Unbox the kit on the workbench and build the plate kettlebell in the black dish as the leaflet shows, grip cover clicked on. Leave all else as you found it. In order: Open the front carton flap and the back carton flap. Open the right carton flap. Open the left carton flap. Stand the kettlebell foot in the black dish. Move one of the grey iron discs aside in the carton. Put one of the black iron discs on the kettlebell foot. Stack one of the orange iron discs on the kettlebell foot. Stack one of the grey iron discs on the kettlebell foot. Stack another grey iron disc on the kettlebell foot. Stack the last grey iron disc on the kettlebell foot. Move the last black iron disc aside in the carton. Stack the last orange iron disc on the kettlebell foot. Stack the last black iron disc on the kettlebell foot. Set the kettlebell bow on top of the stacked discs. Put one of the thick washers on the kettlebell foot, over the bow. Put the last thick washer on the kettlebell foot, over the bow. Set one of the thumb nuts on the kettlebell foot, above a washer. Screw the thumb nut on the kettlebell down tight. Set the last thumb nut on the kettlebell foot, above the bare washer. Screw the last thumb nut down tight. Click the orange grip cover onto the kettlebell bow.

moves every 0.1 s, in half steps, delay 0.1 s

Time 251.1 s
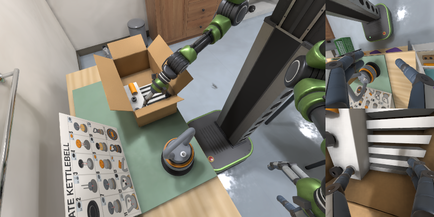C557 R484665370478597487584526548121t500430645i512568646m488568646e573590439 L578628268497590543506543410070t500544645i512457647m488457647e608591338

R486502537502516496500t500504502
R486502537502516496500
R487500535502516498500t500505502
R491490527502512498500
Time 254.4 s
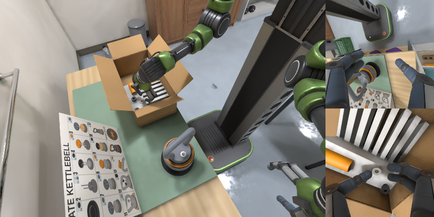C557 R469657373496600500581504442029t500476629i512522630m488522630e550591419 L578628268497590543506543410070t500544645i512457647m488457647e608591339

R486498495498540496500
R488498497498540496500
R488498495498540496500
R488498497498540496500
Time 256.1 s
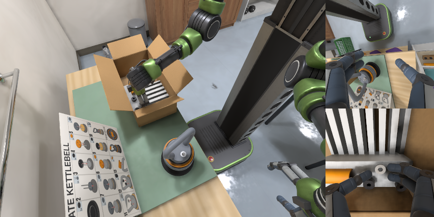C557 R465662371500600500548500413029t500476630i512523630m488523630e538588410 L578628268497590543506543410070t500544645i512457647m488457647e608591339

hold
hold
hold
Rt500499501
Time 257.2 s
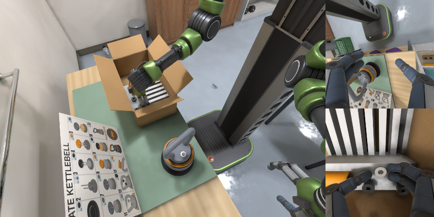C557 R465664371499600500548500412028t500477629i512522630m488522630e538588409 L578628268497590543506543410070t500544645i512457647m488457647e608591339

Rt500505500i500495500m500495500
R504500500t500505500i500495500m500495500
Rt500505500i500495500m500495500
Rt500500501i500498500m500500501
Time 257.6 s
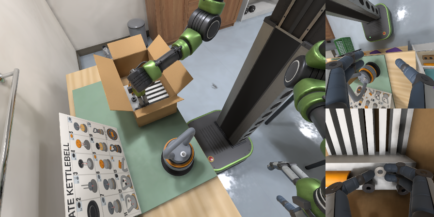C557 R465664371500600500548500412016t500482629i512515630m488515630e538588409 L578628268497590543506543410070t500544645i512457647m488457647e608591339

Rt500501499i500499499m500499499
Rt500503498i500498498m500498498
R502500502
Rt500503499i500497499m500497499
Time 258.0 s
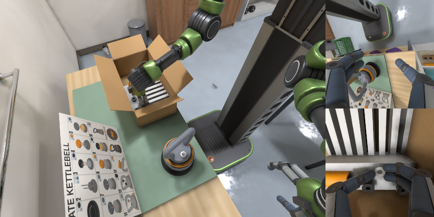C557 R465664371500600500548500412014t500483629i512515630m488515631e538588409 L578628268497590543506543410070t500544645i512457647m488457647e608591339

hold
hold
R502484502
R504468502
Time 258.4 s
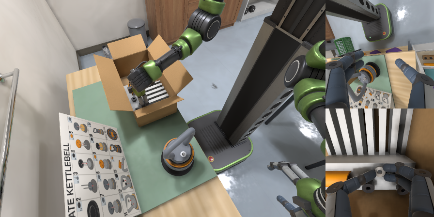C557 R465664371500600500548500413013t500485628i512514631m488515631e538588409 L578628268497590543506543410070t500544645i512457647m488457647e608591339

R508438501t500503499i500497499m500497499
R514412497500498500500
R523394490500488500500
R530392479500478500500
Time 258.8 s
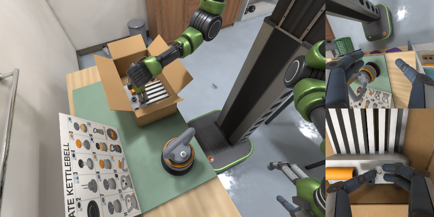C557 R466656371500600500549500413012t500485629i512513630m488514631e540589411 L578628268497590543506543410070t500544645i512457647m488457647e608591339

R535406469500466500500
R536422459500458500500
R537438455502454500500
R537448453500452498500
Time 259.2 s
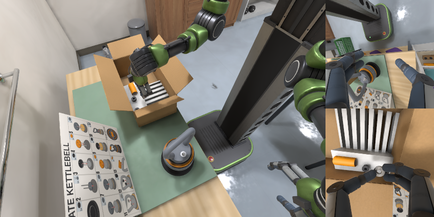C557 R471640367499600500562500421012t500485629i512513631m488514631e544590412 L578628268497590543506543410070t500544645i512457647m488457647e608591339

R537452451500452498500
R537454451500452500500
R537456453500452500500
R535458453498450500500
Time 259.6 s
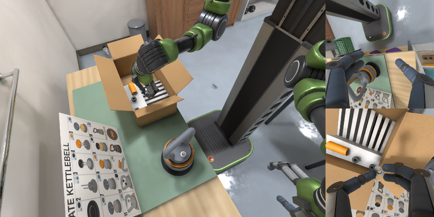C557 R476632359500600500581500441012t500485629i512513631m488514631e547590412 L578628268497590543506543410070t500544645i512457647m488457647e608591339

R535464453498450500500
R533472453496450500500
R533480453496452500500
R531486453496452500500
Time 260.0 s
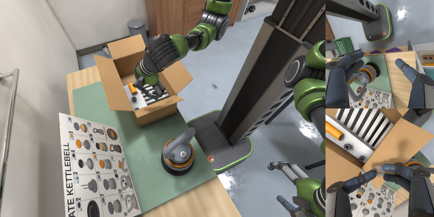C557 R482626350500600500594500466012t500485629i512513631m488514631e548590412 L578628268497590543506543410070t500544645i512457647m488457647e608591339

R531492453494452499500
R529498453494452499500
R529502453492452499500
R527506452492452499500
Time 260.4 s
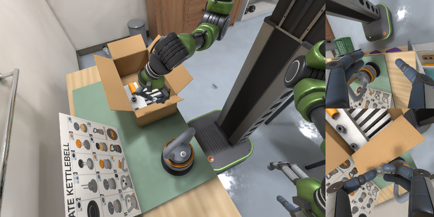C557 R487624342501600497600499493012t500485629i512513631m488514631e550590412 L578628268497590543506543410070t500544645i512457647m488457647e608591339

R529508453492452499500
R527510454492452499500
R527510454492452499500
R527512454490452499500
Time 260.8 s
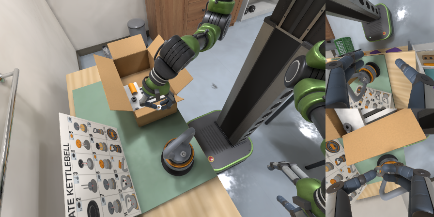C557 R491626334502600494598499520012t500485629i512513631m488514631e551591413 L578628268497590543506543410070t500544645i512457647m488457647e608591339

R527510452490452499500
R527510452492452497500t500504498i500498499
R527510452492452497500
R527514452492452499500
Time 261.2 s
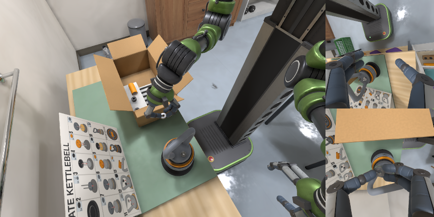C557 R495628326505599491589499546012t500485629i512513631m488514631e551590412 L578628268497590543506543410070t500544645i512457647m488457647e608591339

R531528451490454499500
R533542449490456497500
R533562455490468497500
R530574461492480497500
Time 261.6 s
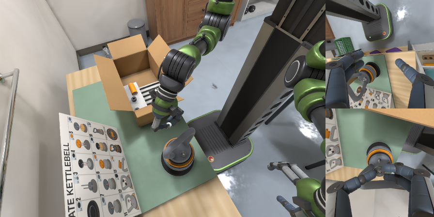C557 R500632318509599489574501568012t500485629i512513631m488514631e550590410 L578628268497590543506543410070t500544645i512457647m488457647e608591339

R527578470494492497500
R522574476494496497500
R515552487
hold
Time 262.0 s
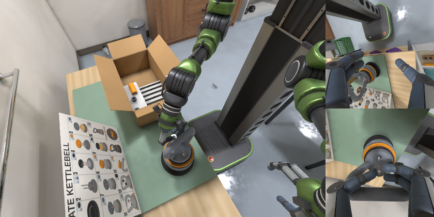C557 R505644311512598487567502574012t500485629i512513631m488514631e550590409 L578628268497590543506543410070t500544645i512457647m488457647e608591339

hold
hold
hold
hold
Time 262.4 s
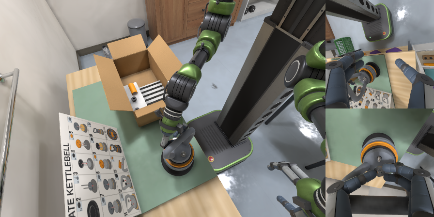C557 R506648310512598485567503574012t500485629i512513631m488514631e550590409 L578628268497590543506543410070t500544645i512457647m488457647e608591339

R498516504
R493534505
R493542507
R495538506
R498530504
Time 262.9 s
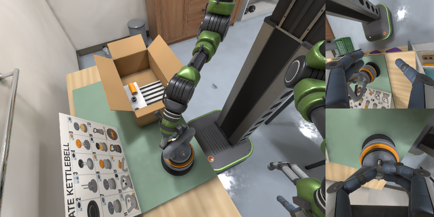C557 R505652311512598486567502574012t500485629i512513631m488514631e549590408 L578628268497590543506543410070t500544645i512457647m488457647e608591339

R500524504
R502522504
R502518502
R502514502
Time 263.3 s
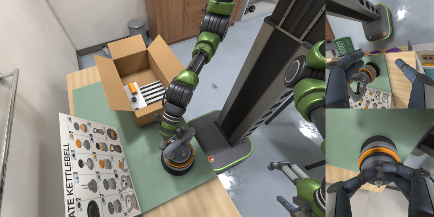C557 R504657311512598485567503574012t500485629i512513631m488514631e549590408 L578628268497590543506543410070t500544645i512457647m488457647e608591339

hold
hold
hold
R500496504i500499500
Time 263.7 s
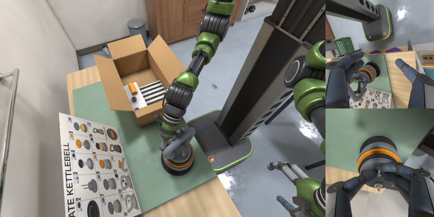C557 R504659311512598485567503574012t500485629i512513631m488514631e549590408 L578628268497590543506543410070t500544645i512457647m488457647e608591339

R497490508t500501500m500499500
R488480515t500499500i500501500m500501500
R481470526t500497500i500503500m500502500
R475462532t500496500i500504500m500504500
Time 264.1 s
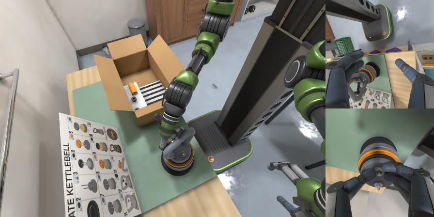C557 R503657312512598485567503574012t500485629i512513631m488515631e549590408 L578628268497590543506543410070t500544645i512457647m488457647e608591339

R475460532t500491501i500510500m500509500
R482470522
Rm500505499
hold
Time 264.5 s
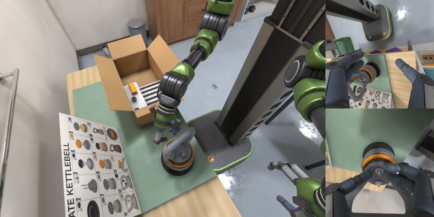C557 R500651317512598485567503574029t500476630i512522631m488523631e550590411 L578628268497590543506543410070t500544645i512457647m488457647e608591339

hold
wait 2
Rt500493506i500506506m500506506
Rt500478515i500521515m500521515
Rt500461516i500538516m500538516
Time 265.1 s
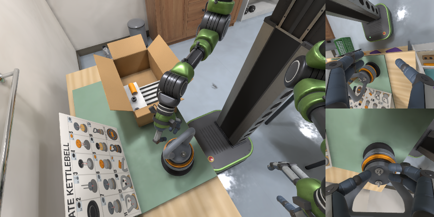C557 R499651317512598485567503574034t500474631i512525632m488525632e550590411 L578628268497590543506543410070t500544645i512457647m488457647e608591339

Rt500462509i500541508m500541508
Rm500528501
Rt500486499i500513499m500514499
Ri500505499
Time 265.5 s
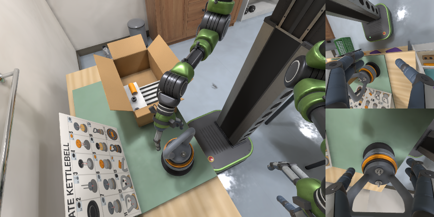C557 R500651317512598485567503574121t500431646i512569647m488569647e550590411 L578628268497590543506543410070t500544645i512457647m488457647e608591339

Rm500501500
R500492504t500504500i500496500m500495500
R493464511t500512500i500488500m500488500
R486430521500502500500i500488500m500489500
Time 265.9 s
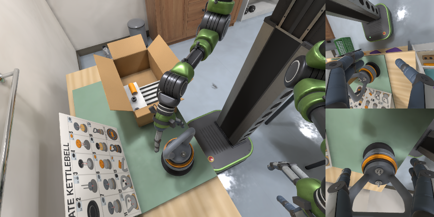C557 R499651317512598485567503574126t500426646i512573647m488572647e550590411 L578628268497590543506543410070t500544645i512457647m488457647e608591339

R477400530502508498500t500510499i500489500m500489500
R470388535502514498500t500510499i500489499m500489499
R464402537504526498500t500510500i500489500m500489500
R462428536506538501500t500511500i500488500m500489500
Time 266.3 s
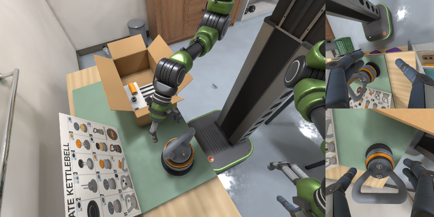C557 R496638320512598485570502572099t500441646i512557647m488557647e550590413 L578628268497590543506543410070t500544645i512457647m488457647e608591339

R462458535508546501500t500512500i500487500m500488500
R465474533508550501500t500511500i500488500m500488500
R465484531508550501500t500511500i500488500m500488500
R467486529508550501500t500512500i500488500m500488500
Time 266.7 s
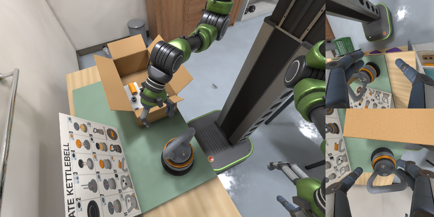C557 R490628326509599486584500554071t500455646i512542647m488543647e549590412 L578628268497590543506543410070t500544645i512457647m488457647e608591338

R467486529510550501500t500512500i500488500m500488500
R467488529510550501500t500512500i500488500m500488500
R467486529508550501500t500504499i500497499m500497499
R467488529508550501500t500515496i500489497m500489497
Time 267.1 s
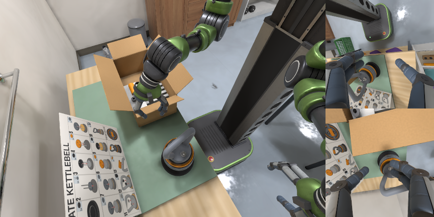C557 R484626331505599489596498528043t500469646i512528647m488529647e547590410 L578628268497590543506543410070t500544645i512457647m488457647e608591339

R467488529508550501500t500503500i500498500m500498500
R467488529508550501500t500512497i500491498m500490498
R467486529508550501500t500498501i500501501m500501501
R467486529508550501500t500506498i500496499m500495499
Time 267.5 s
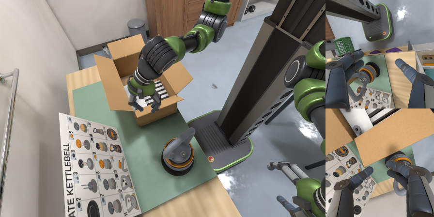C557 R478625335503600492600497500027t500478644i512522645m488522646e545589407 L578628268497590543506543410070t500544645i512457647m488457647e608591339

R465488529510550501500t500495502i500504502m500503502
R465490533510550499500m500503501
R464496539510550499500i500503501
R463502547510550499500
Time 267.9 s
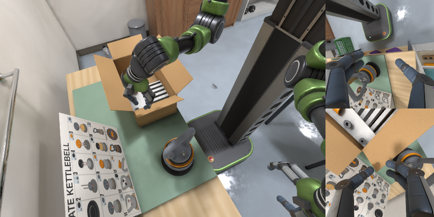C557 R472623340501600496596498471028t500477645i512522646m488522646e541587403 L578628268497590543506543410070t500544645i512457647m488457647e608591339

R462512557510550497500
R461524569511550495500
R458536582511550493500
R457548592511548491500
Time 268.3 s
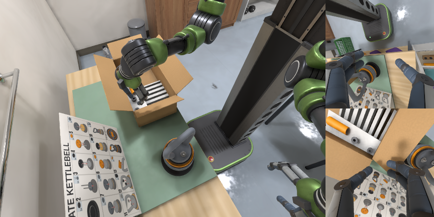C557 R466624348502600501584499445031t500475645i512523646m488524647e536585401 L578628268497590543506543410070t500544645i512457647m488457647e608591339

R454554600511548491500
R456558602511548491500
R459570594511544491500
R466582581509538493500
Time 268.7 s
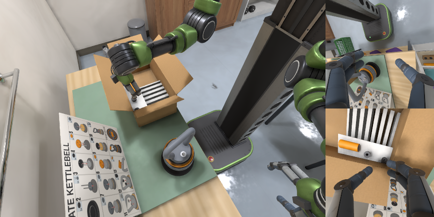C557 R459633363509599506566499424031t500475645i512523646m488524647e531585403 L578628268497590543506543410070t500544645i512457647m488457647e608591339

R479592552507524495500
R491588525
R499562508
hold
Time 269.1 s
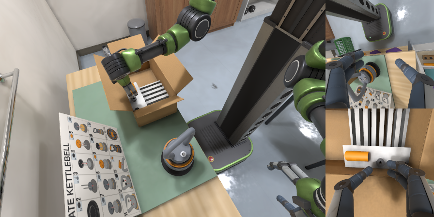C557 R454647374514599508552500415031t500475645i512523646m488524647e526583404 L578628268497590543506543410070t500544645i512457647m488457647e608591339

hold
hold
hold
R502500500
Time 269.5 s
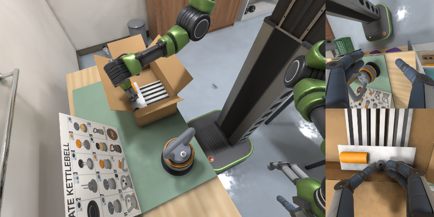C557 R454651374513599508552500414031t500475645i512523646m488524647e526583403 L578628268497590543506543410070t500544645i512457647m488457647e608591339

R502508500
R502524500
R504534500498502500500
R504536500
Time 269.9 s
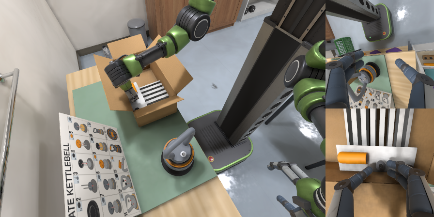C557 R454653374513599508552500414031t500475645i512523646m488524647e526583403 L578628268497590543506543410070t500544645i512457647m488457647e608591339

R502530500
R502524500
R500518502
R502510502
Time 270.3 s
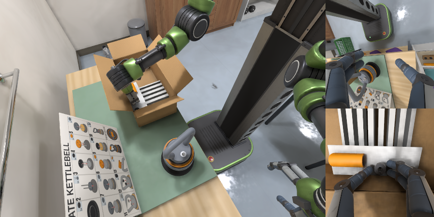C557 R455659373514599508551499414031t500475645i512523646m488524647e525582402 L578628268497590543506543410070t500544645i512457647m488457647e608591339

hold
hold
hold
Rt500504500i500496500m500496500
Rt500505500i500495500m500495500
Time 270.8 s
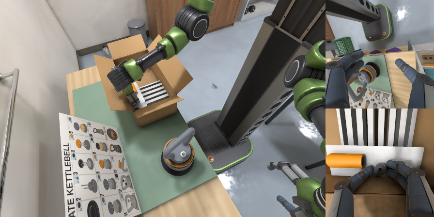C557 R455660373514599507551499414031t500476645i512523646m488524646e524582402 L578628268497590543506543410070t500544645i512457647m488457647e608591339

Rt500505500
Rt500505500i500495500m500495500
Rt500505500i500495500m500495500
Rt500501500i500499500m500499500
Rt500505498i500497499m500496499
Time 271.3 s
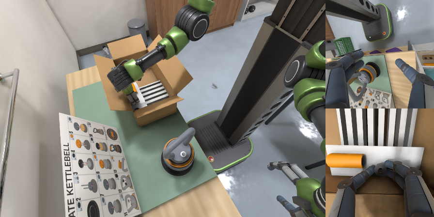C557 R455659373514599507551499414020t500481646i512518647m488519647e524582402 L578628268497590543506543410070t500544645i512457647m488457647e608591339

Rt500510495i500493497m500493497
Rt500513494i500490496m500490496
Rt500512495
Ri500490496
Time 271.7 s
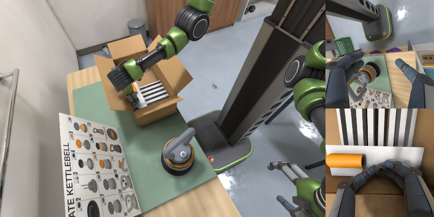C557 R455660373514599507551499414018t500483644i512518646m488518646e524582402 L578628268497590543506543410070t500544645i512457647m488457647e608591339

hold
Rm500490497
hold
hold
R500490500
